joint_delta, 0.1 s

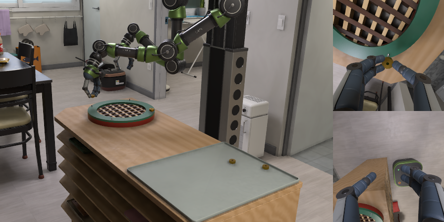R joints 66 -8 135 37 -103 132, 266 -482 980, 1 0 -100, -100 4 -1, 54, tips 0 -36 146, 12 35 146, -12 35 147. L joints -40 46 49 -36 -75 -117, 639 -168 942, 0 1 -100, 94 34 1, 15, tips 0 16 144, 12 -16 146, -12 -15 146. Torso joints 665. Base. Camera 1510 1632 1527, -57 -76 -32, -81 59 3

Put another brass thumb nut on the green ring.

R500500500500500500501t500500500i500499500m500500500 L500513447493532525485t500489496i500509497m500509497 B500500500
